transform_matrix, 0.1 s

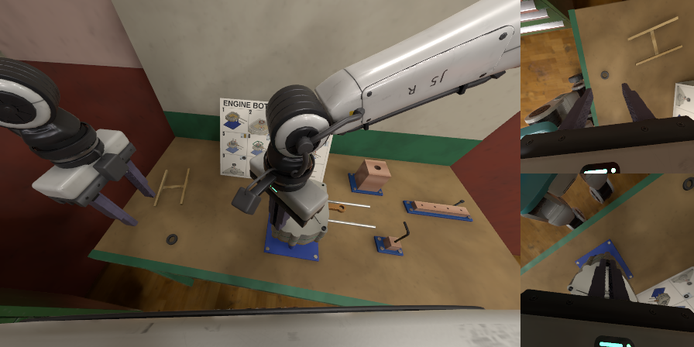R 309 -45 178, 0 0 -100, 78 62 0, 7. L 345 271 196, 0 0 -100, 98 -17 0, 62. Base. Camera 146 -1 550, 63 -1 -77, -2 -100 0
right matrix: -0.621 0.784 -0.004 0.309 0.784 0.621 -0.002 -0.045 0.001 -0.004 -1.000 0.178; gripper: 0.007
left matrix: 0.174 0.985 -0.002 0.345 0.985 -0.174 -0.001 0.271 -0.001 -0.002 -1.000 0.196; gripper: 0.062
base: 0.000 0.000 0.000

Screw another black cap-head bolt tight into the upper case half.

right matrix: -0.381 0.925 -0.006 0.310 0.925 0.381 -0.009 -0.046 -0.006 -0.009 -1.000 0.178; gripper: 0.022
